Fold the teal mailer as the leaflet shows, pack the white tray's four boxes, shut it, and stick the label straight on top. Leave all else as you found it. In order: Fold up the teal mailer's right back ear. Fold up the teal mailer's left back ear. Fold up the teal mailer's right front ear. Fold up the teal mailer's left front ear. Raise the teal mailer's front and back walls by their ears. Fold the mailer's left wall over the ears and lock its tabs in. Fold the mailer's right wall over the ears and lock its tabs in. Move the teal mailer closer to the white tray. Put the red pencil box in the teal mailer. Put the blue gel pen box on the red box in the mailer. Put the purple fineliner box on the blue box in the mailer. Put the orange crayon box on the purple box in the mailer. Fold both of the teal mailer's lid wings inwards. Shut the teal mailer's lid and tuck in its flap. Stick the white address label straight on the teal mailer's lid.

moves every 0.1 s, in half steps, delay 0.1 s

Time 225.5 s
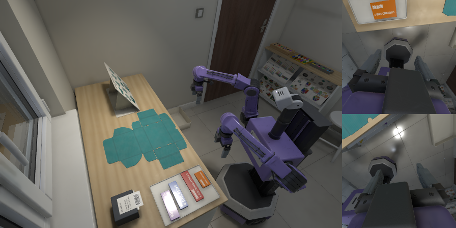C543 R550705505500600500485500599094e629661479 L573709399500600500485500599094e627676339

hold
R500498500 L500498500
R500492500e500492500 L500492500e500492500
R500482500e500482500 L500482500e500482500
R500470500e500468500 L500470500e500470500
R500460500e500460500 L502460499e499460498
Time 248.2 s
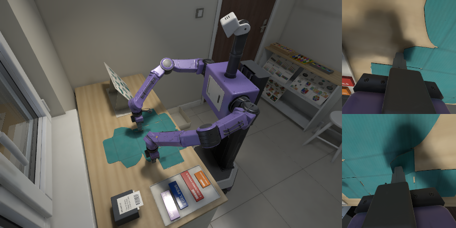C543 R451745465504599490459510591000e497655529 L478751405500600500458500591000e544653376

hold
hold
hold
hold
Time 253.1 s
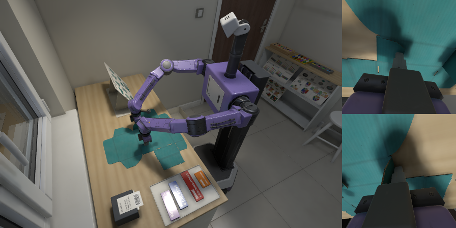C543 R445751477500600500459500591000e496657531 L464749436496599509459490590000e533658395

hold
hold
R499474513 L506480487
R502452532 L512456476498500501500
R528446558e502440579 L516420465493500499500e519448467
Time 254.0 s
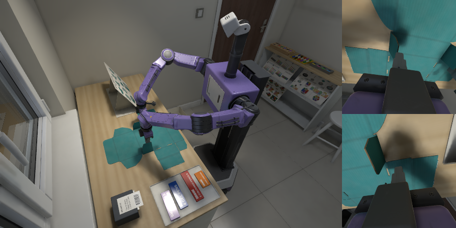C543 R456743491499600499459500591000e498646547 L469732430498600503459496591000e537647390

R608494592e540460605 L630492491494500496500
R606494593e546472604 L639508491
R602496593e551480600 L640514495
R586504584e549492588 L640516495
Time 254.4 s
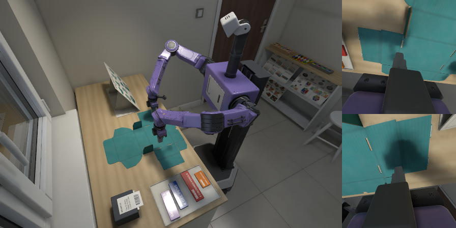C543 R474742506499600499459500591000e505638565 L491730428499600499459500591000e545636381

R568510572e542502572 L640518495
R540510546 L638526494
L631538494e539494467
L607552493e522510474
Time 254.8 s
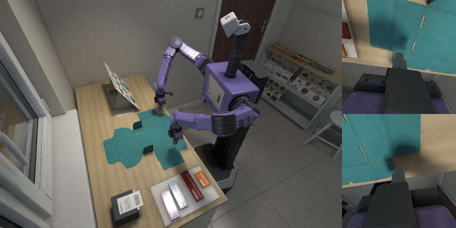C543 R485743518499600499459501591000e513638579 L515734427499600499458500591000e555630372

R500502500 L578558495
R500502500 L542544496
L517524500
hold
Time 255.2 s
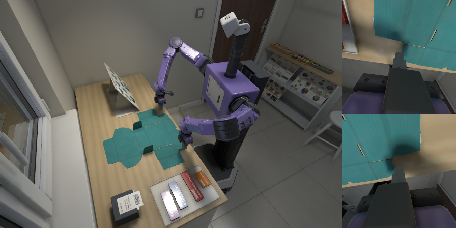C543 R486743518500600500459500591000e513638579 L527742425500600499458500591000e557632369

hold
hold
R503512497 L501512497
R506524493 L501524497502502499500
R507534491 L503534497
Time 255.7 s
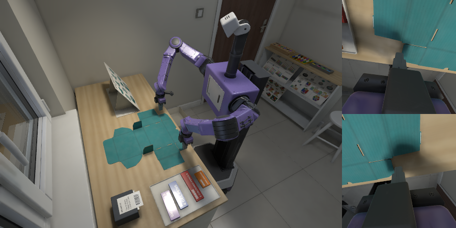C543 R486743518500600500459500591000e513638579 L527743425500600499458500591000e556633369

R507534491 L500534496
R506528493 L500528496
R503520497 L499522498
R500516500 L502516499
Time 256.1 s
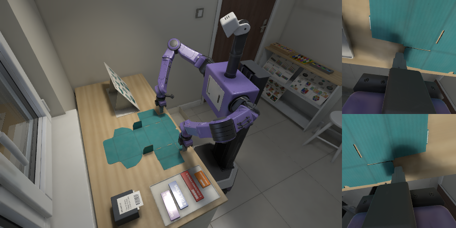C543 R487749516500600500459500591000e510639576 L528749425500600500459500591000e554636370

R500514500 L501514502
R503510497 L498508505e496512500
R505504491 L497504508e494508502
R506502489 L494502511
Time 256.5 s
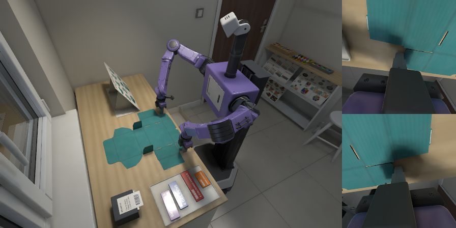C543 R487752516500600500459500591000e509640574 L528751425500600500459500591000e553638370

R504500488 L494502511
R503492490495500498500
R504484488490500496500
R506478487479500491500e524518549 L495500509
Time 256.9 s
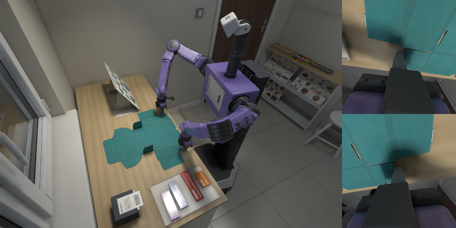C543 R488751515500600500459499591000e509640573 L528751426501600499459501591000e552638371

R507476484471500486500e532530563
R508474484468500485500e537528565
R510470481471500486500 L496500506
R516458465479500491500
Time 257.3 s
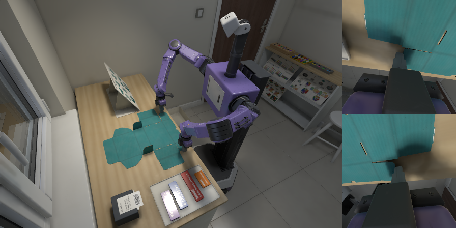C543 R488747514506599488459514590000e514643582 L528751426501600499459502591000e551638371

R525450449484500493500 L497502503
R533452433496500500500
R541466419505500502500e467460440 L497502503
R542492412516500507500e450454402
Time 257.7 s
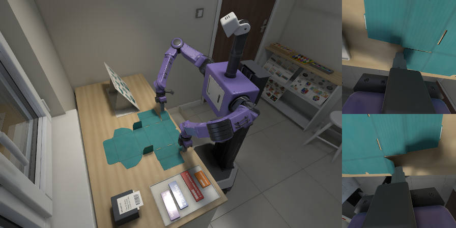C543 R490738508508597479460523589000e516641584 L528751425501600499459502591000e552638371

R540512413518498508500 L498502501
R536524423514500507500
R534536430509500505500
R529550443e465514413
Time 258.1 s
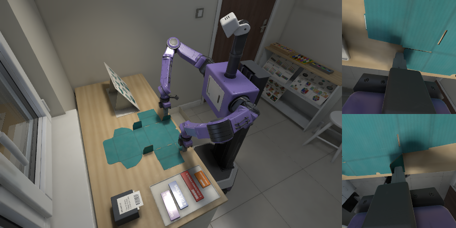C543 R497738493505599489459512590000e507634566 L528751426500600500459500591000e552638371

R521554455e471526434
R513544473
R506530487
hold
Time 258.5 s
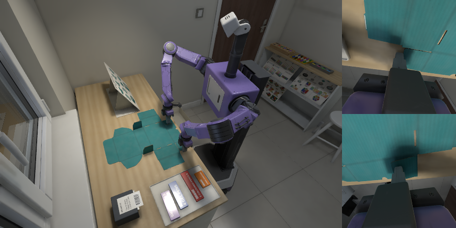C543 R501747485504600491460510591000e501637552 L528751426500600500459500591000e552638371

hold
hold
hold
hold
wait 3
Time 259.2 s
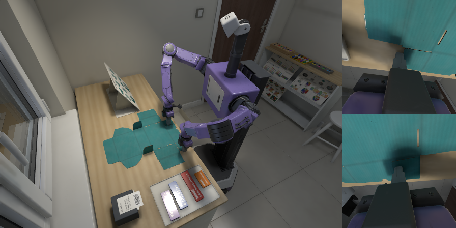C543 R502749484504599490459510591000e501637551 L528751426500600500459500591000e552638371

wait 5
R498496501
R493476514
R483454533
R468444565497500497500e535482598
R459452586e543496617
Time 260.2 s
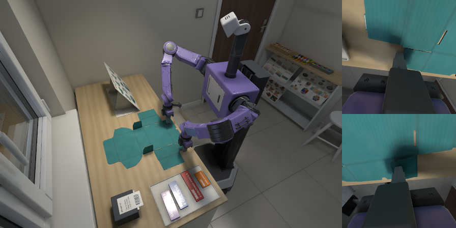C543 R500745486504599490459510591000e503635555 L528751426500600500459500591000e552638371

R463486580508500503500
R474522558522500511500
R487554527523500510500 L497502499
R494564507516500507500
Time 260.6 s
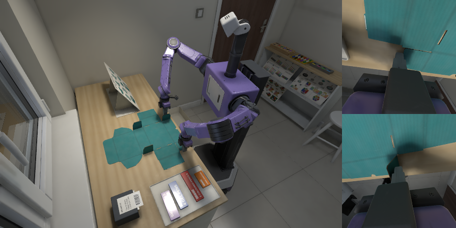C543 R495741500502600493459507591000e508634567 L528751426500600500459500591000e552638371

R501554497
R502534495
R501516493e493512488
R503508492e496510495 L498502501
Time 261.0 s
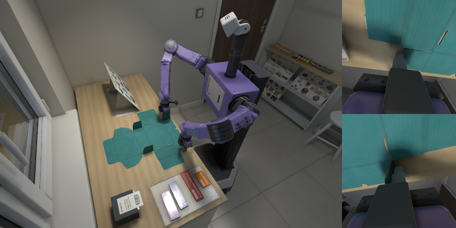C543 R494750500500600500459500591000e503636559 L527751426500600500459500591000e552638371

R504504490 L497502503
R504502490 L495500509
L495494509505500502500
R503502492 L494486511511500506500
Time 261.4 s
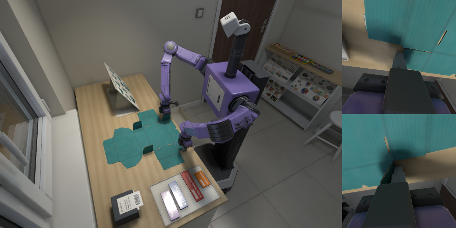C543 R495751499499600500459499591000e503637558 L527751426500600500459501591000e552638371

L494478511522500511500
L493474514529500514500
L492472516532502515500e566518443
L489468522529500514500e556516456
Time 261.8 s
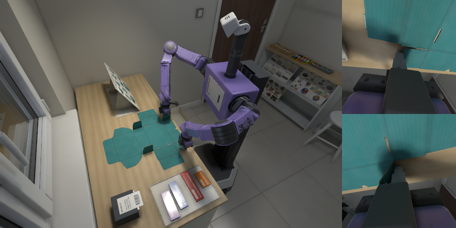C543 R495751499499600501459499591000e503637557 L527748427495599511459488591000e560639363

L483456537522500511500e530504479
L475448551
L466450570504500500500
L461466580494500496500
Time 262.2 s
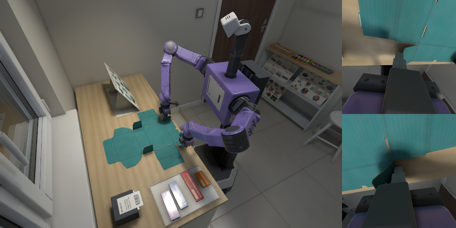C543 R495751499499600502459498591000e503637557 L525741430491597520460477589000e565638360

L457490586486500493500e404476593
L462502582482502492500e406484603
L465520579485502495500e416504596
L469536573490500497500e427520586
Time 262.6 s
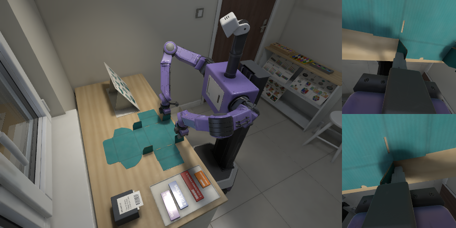C543 R495752498500600500459500591000e503637557 L519737444494599514460485590000e551633375

L474550558
L479554543500500500500
L486544525
L493528514
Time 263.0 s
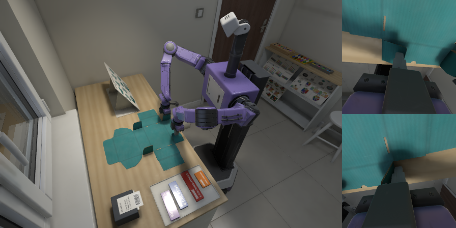C543 R495752498499600500459500591000e503637557 L514745455496600509459490591000e540638389

L498512505
hold
hold
hold
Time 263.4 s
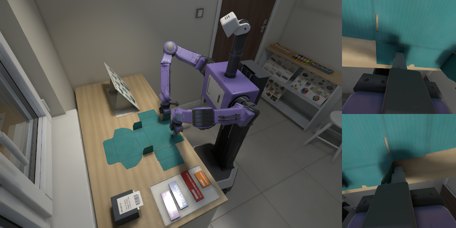C543 R495751498499600500459500591000e503637557 L513749457496599510460489591000e538640391

hold
R497470508500492500514 L507480486
R493440516500482500500e524472542 L511456474500502500500
R488402524500470500500e540458566 L515432468495510498500e536458462
R487390527500464500500e546462572 L514418471490522497500e536456471
